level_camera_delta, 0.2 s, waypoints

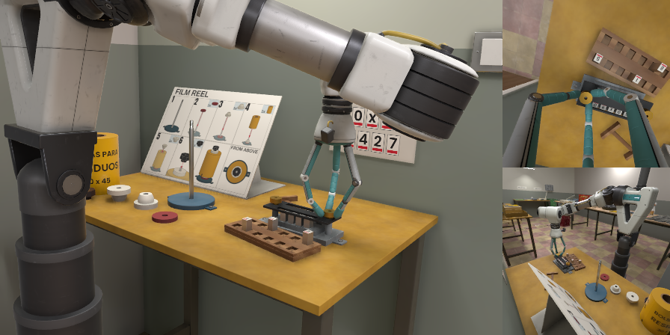R 171 301 924, 0 100 0, -64 0 77, 21, tips 0 -19 198, 16 7 199, -9 12 199. Base. Camera 1162, 1 23 97, 100 -3 0

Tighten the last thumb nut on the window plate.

R499492499500500500501t500499500i500500500m499500500 B500500500
